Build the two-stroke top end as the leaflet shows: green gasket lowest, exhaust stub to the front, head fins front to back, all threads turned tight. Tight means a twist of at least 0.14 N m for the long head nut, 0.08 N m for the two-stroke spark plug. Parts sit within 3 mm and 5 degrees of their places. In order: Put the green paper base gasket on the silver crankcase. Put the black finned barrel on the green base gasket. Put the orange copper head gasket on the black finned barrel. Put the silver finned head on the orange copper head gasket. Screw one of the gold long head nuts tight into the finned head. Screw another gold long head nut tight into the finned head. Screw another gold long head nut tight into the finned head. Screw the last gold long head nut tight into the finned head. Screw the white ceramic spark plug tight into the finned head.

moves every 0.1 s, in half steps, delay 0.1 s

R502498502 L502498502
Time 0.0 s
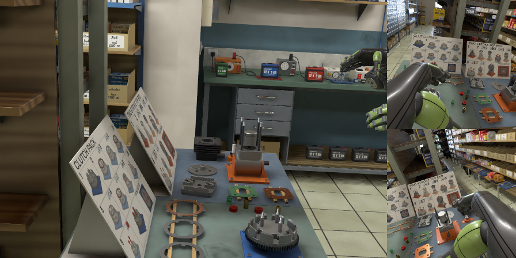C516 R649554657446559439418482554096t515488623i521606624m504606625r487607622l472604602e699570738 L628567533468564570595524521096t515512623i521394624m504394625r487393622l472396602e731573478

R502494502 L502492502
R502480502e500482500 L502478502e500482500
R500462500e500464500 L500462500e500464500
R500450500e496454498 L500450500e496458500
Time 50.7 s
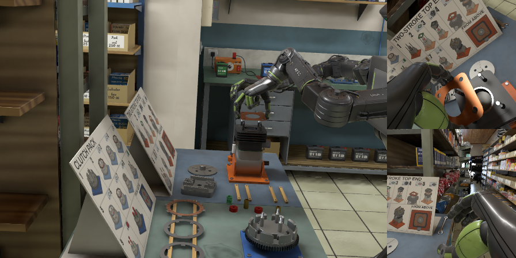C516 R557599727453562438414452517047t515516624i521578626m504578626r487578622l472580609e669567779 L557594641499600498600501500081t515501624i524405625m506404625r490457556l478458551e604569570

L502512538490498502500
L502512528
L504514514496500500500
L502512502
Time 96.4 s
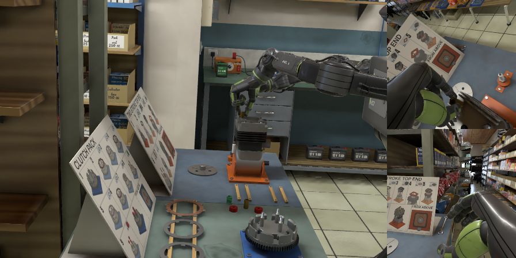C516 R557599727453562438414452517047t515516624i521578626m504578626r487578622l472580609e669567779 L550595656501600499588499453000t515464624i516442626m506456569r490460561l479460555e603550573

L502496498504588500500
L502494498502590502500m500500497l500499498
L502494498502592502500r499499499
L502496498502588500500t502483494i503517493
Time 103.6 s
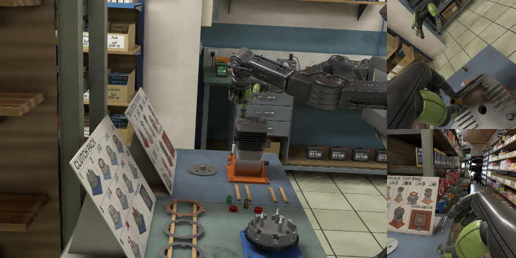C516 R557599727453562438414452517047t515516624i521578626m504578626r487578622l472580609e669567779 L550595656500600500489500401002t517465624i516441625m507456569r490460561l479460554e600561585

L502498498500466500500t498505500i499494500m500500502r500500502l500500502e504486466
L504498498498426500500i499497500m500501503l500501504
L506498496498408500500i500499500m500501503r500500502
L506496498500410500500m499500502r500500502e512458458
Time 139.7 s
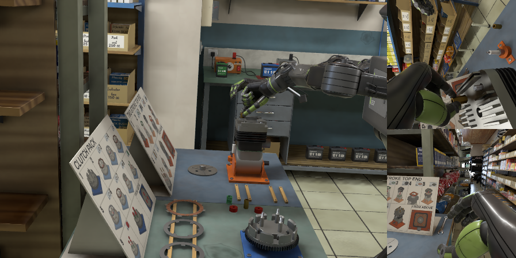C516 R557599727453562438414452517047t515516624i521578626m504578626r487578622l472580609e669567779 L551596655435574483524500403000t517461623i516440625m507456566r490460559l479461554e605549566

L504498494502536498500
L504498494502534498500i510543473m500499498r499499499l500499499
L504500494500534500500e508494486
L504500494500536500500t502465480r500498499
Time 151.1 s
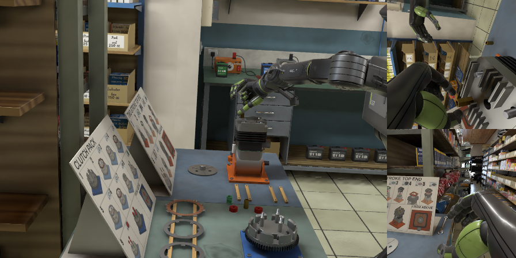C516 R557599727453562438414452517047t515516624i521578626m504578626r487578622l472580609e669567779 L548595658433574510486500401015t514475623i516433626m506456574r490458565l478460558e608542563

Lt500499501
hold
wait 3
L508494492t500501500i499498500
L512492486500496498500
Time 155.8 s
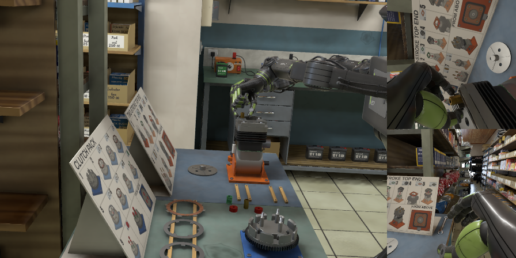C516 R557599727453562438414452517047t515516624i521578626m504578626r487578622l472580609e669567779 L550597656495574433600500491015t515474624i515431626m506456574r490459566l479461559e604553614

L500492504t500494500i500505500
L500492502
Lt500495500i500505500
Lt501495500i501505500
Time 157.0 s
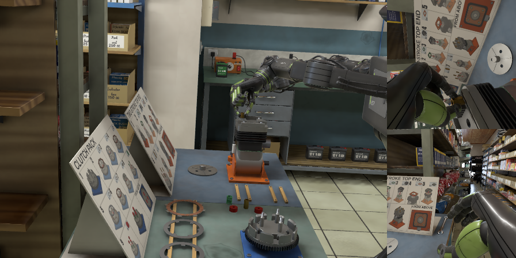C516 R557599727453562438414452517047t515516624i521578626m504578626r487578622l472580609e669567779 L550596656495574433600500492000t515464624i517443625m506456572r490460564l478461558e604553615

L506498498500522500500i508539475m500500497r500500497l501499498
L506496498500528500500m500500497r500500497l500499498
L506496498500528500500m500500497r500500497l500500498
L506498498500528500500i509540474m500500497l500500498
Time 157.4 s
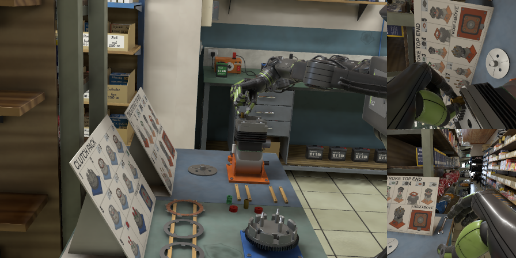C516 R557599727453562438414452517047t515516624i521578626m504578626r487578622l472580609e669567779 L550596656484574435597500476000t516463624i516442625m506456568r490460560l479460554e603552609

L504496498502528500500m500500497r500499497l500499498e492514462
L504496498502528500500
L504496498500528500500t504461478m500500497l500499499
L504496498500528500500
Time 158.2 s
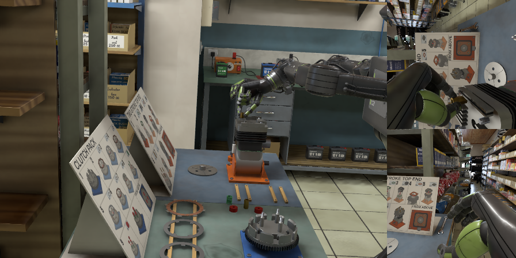C516 R557599726453562438414452517047t515516624i521578626m504578626r487578622l472580609e669567779 L551596656462575445583501444000t517462624i516441626m507455562r490458556l478458551e601553593

hold
hold
L502496498500510500500
L504498498500520500500
L504498496502524500500t502462478i509541473r499499499
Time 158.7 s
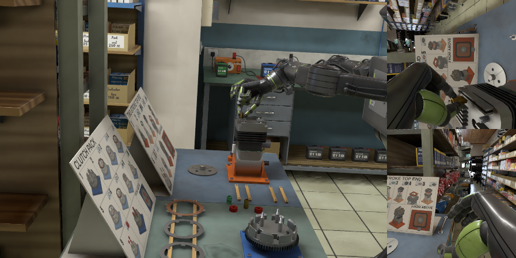C516 R557599727453562438414452517047t515516624i521578626m504578626r487578622l472580609e669567779 L551596656460574446580500440000t518462624i516441626m507455562r490458556l478458551e601553592

L504496496502524500500
L504496498500524502500
L504498498500524502500
L504496498502524500500
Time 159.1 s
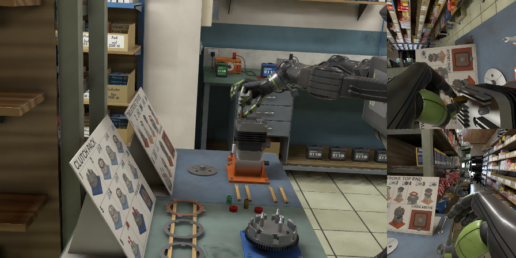C516 R557599727453562438414452517047t515516624i521578626m504578626r487578622l472580609e669567779 L551596656452574453570500429000t518462623i516441626m507455562r490457556l478458551e601554585

L502496498502524500500
L502496500t501464479i510543472
hold
L502496502500502500500
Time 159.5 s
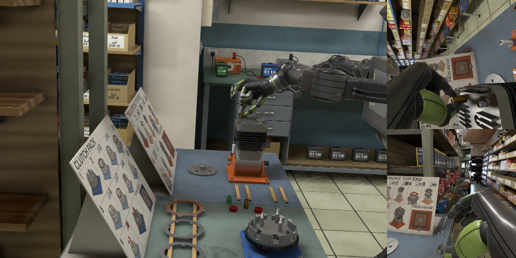C516 R557599727453562438414452517047t515516624i521578626m504578626r487578622l472580609e669567779 L551596656446574461559500419000t518461623i516440626m507455562r490457556l478458551e601554579

hold
hold
L502496500502508500500t500464480
L502496498502516500500
L502496498502520502500
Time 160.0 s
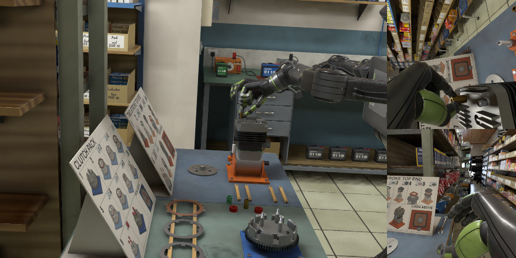C516 R557599727453562438414452517047t515516624i521578626m504578626r487578622l472580609e669567779 L551596656445575462557500418000t518461623i516440626m507455562r490457556l478458551e602555578

L502496498500520502500e506494474
L502496498500520500500
L502496500502518500500t499465480i510544471
L502496500502512500500
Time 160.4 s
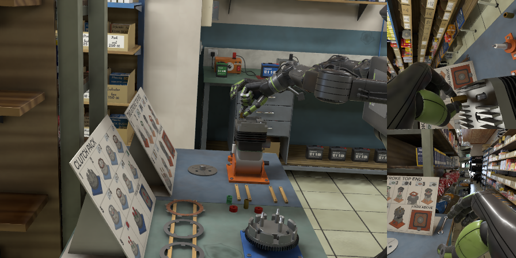C516 R557599727453562438414452517047t515516624i521578626m504578626r487578622l472580609e669567779 L551596655440574471544500410000t518461623i516440626m507455562r490457556l478458551e603554573

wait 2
Lt498473487i507536481
Lt499490497i502513496
Lt500501500i500499500
L502496500t500502500i500497500
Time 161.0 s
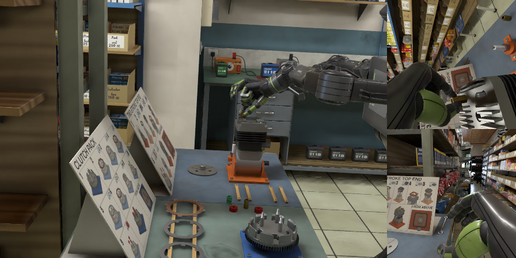C516 R557599727453562438414452517047t515516624i521578626m504578626r487578622l472580609e669567779 L551596655439575473541500409000t518462623i515440626m507455562r490457556l478458551e603554571

Lt500504499i500495499
Lt498510500i499491499m500501505r500502504l501502503
Lt497511500i499494499m500501504r500501503l500501503
Lt497507501i499498500m500501507r500501506l501502505
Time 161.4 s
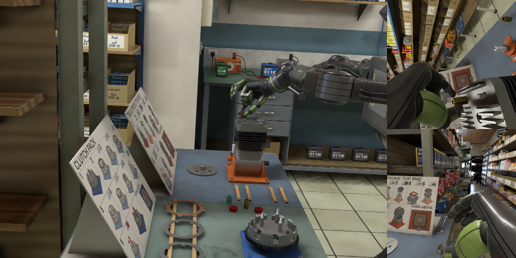C516 R557599727453562438414452517047t515516624i521578626m504578626r487578622l472580609e669567779 L551596656439575474540501409008t518468623i515434625m507455564r490458557l478459552e603554571

Lt498502501m500500503l500501503
Li500501500m500500502
Lt500499500m500500502r500500502l500500502
Lr500500502
Lm500500502r500500502
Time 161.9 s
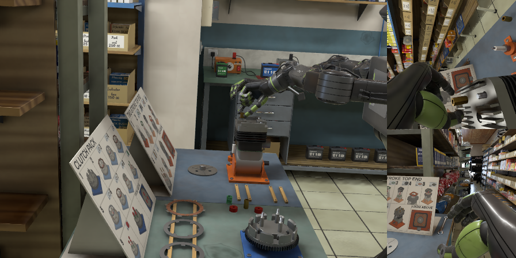C516 R557599727453562438414452517047t515516624i521578626m504578626r487578622l472580609e669567779 L551596656439575473541501409015t515475624i515432625m507456570r490459563l478460557e603554571

Lm500500502r500500502l501500502
Lm499500502
L502494498m499500502r500501501
L502474498m500500502
L502450496500498498500t500501500i500499500m500500502
L502438484504488494500
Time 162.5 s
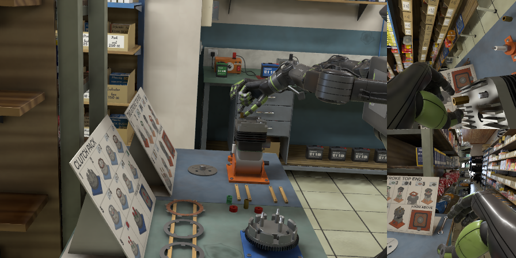C516 R557599727453562438414452517047t515516624i521578626m504578626r487578622l472580609e669567779 L551594656439575473541501409015t515474624i515432625m506457573r490460566l479460559e603553571

L500442466508480488500t500501500
L496462432510472486500
L496484404512468484500e520492444
L495496390512468484500
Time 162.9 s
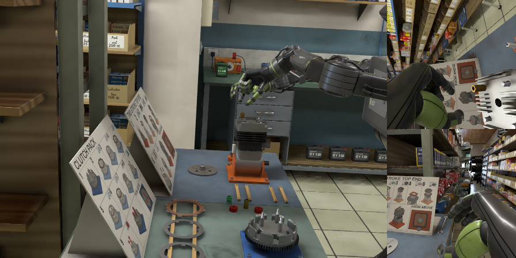C516 R557599727453562438414452517047t515516624i521578626m504578626r487578622l472580609e669567779 L551583648449580470552501415016t515475624i515430625m506457574r490460566l479460559e605548568

L495500390512468484500
L498512398514468484500
L498522406516468486500
L498538412516468488500e528524450
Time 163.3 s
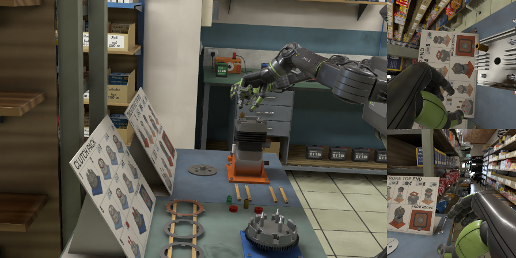C516 R557599726453562438414452517047t515516624i521578626m504578626r487578622l472580609e669567779 L550584628464588468569502428017t515475624i515430625m506457574r490460566l479460559e611550553

L498552416516468490500e530528452
L498568422518468492500e528536458
L498578428518468492500
L500582432518468492500
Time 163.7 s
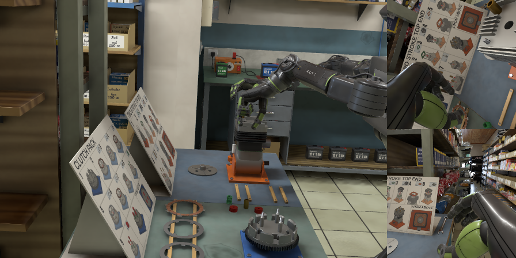C516 R557599727453562438414452517047t515516624i521578626m504578626r487578622l472580609e669567779 L549594610479594472585503447017t515475624i515430625m506457574r490460566l479460559e618556542

L500584432520468492500
L498584432520468494500
L498584432520468494500
L500584432518470494500
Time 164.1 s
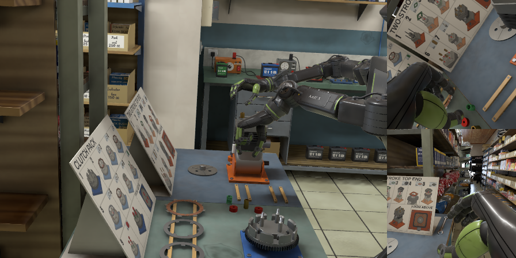C516 R557599727453562438414452517047t515516624i521578626m504578626r487578622l472580609e669567779 L549615594492598485596504472017t515475624i515430625m506457574r490460566l479460559e624566534

L500582434518470494500e528528480
L500570444516474494500e522522486
L500552458512480496500e514518492
L502528478506488498500
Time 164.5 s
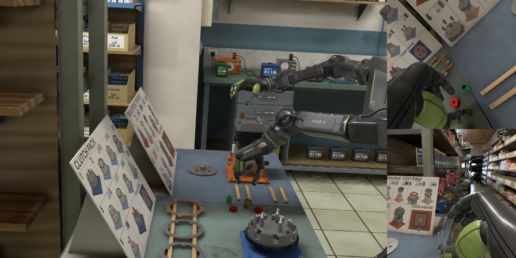C516 R557599727453562438414452517047t515516624i521578626m504578626r487578622l472580609e669567779 L549632581499600497600501494017t515475624i515430625m506457574r490460566l479460559e630573530

L502508492502496500500
hold
hold
hold
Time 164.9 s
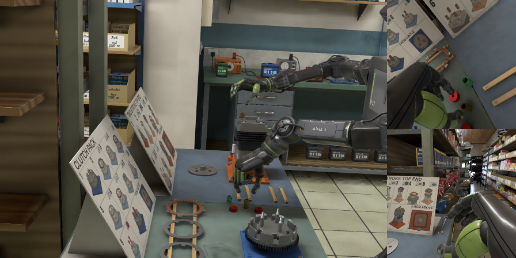C516 R557599727453562438414452517047t515516624i521578626m504578626r487578622l472580609e669567779 L549636578500600500600500499017t515475624i515430625m506457574r490460566l479460559e632574529

hold
hold
L502498502
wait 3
L504498498500492500500
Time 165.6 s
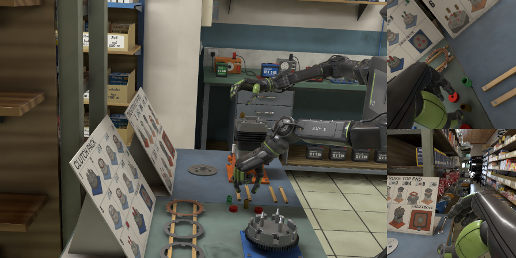C516 R557599727453562438414452517047t515516624i521578626m504578626r487578622l472580609e669567779 L549636579500600500600500499017t515475624i515430625m506457574r490460566l479460559e631574529

L504500498500482500500
L504500500500474500500
L504502500500468500500
L504502500500466500500
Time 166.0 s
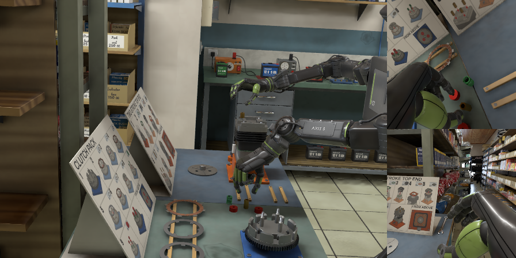C516 R557599727453562438414452517047t515516624i521578626m504578626r487578622l472580609e669567779 L549636578500600500599500510017t515475624i515430625m506457574r490460566l479460559e630575530

L504504498500466500500
L502502498500466500500
L502502500500466500500
L504502498500468500500e480504520
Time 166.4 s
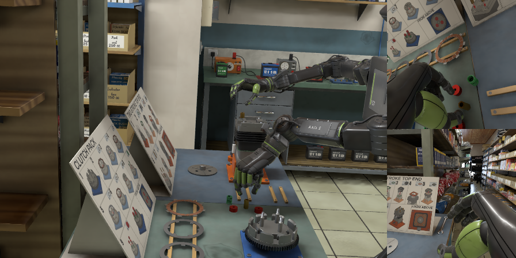C516 R557599727453562438414452517047t515516624i521578626m504578626r487578622l472580609e669567779 L549637578500600500594500535017t515475624i515430625m506457574r490460566l479460559e627577533

L504506498500472500500
L502518498500480500500
L504530500
L504530498
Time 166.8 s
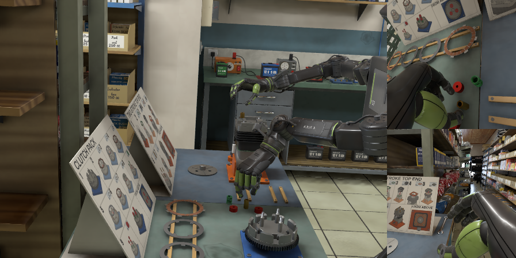C516 R557599727453562438414452517047t515516624i521578626m504578626r487578622l472580609e669567779 L549639578500600500585500553017t515475624i515430625m506457574r490460566l479460559e624579537

L502522500
L502512500500500500500
hold
L502498498
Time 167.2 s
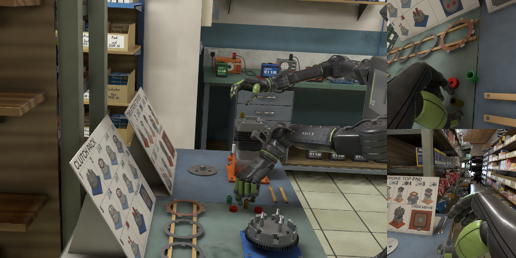C516 R557599727453562438414452517047t515516624i521578626m504578626r487578622l472580609e669567779 L550644579500600500584500554017t515475624i515430625m506457574r490460566l479460559e624581538

Lt500495500i500504500
hold
Lt500495500i500504500
Lt500496500i500504500
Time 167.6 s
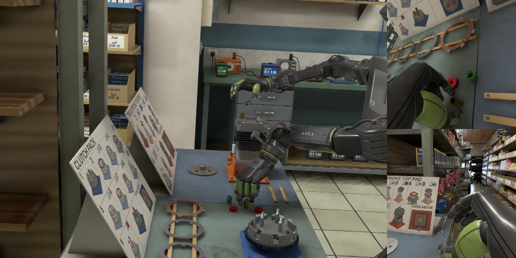C516 R557599727453562438414452517047t515516624i521578626m504578626r487578622l472580609e669567779 L550645578500600500584500554011t515471624i515433625m506457574r490460566l479460559e624581538

Lt500496500i500504500
Lt500496500i500505500
Lt500496500i501505500
Lt500496500i501505500
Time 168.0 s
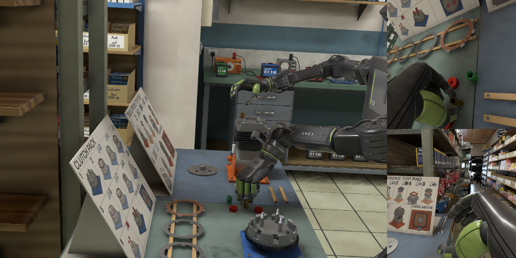C516 R557599727453562438414452517047t515516624i521578626m504578626r487578622l472580609e669567779 L550645578500600500584500554004t515466624i515439625m506457574r490460566l479460559e624581538

Lt500498500
Lt500497499i500504499m500500499
Lt501492497i501508497m500500497r500499498l500500498
Lt501489496i502511496r500500497
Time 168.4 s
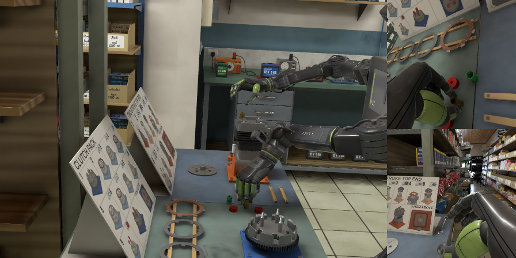C516 R557599727453562438414452517047t515516624i521578626m504578626r487578622l472580609e669567779 L550645578500600500584500554002t515465625i516441626m506457574r490460566l479460559e624581538

Lm500500497r500500497l501500497
Lt501489497m500500497r500500497
Lm500500497r500500497l501499498
Lm500500497r500500497l500500498
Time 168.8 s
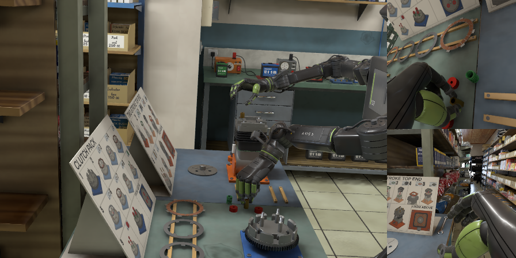C516 R557599727453562438414452517047t515516624i521578626m504578626r487578622l472580609e669567779 L550645578500600500584500554001t515465624i517441625m506456570r490460562l479460556e624581538

hold
L502496498i501511496m500500497r500499497l500500498
L502484498
L502466500m500500497r500499498l500499498
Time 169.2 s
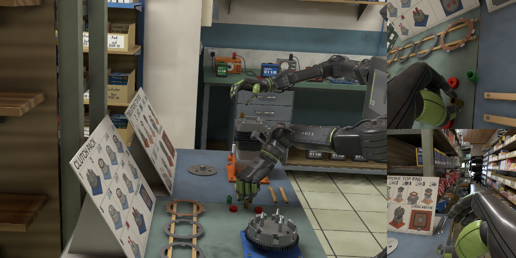C516 R557599727453562438414452517047t515516624i521578626m504578626r487578622l472580609e669567779 L550644578500600500584500554001t515465624i516442625m506456566r490459559l479460553e624581538

L504448510500502500500e494476498
L506434520500504500500e490468500
L510422534500508500500m500499498r500499499l500499499
L512410546500510500500
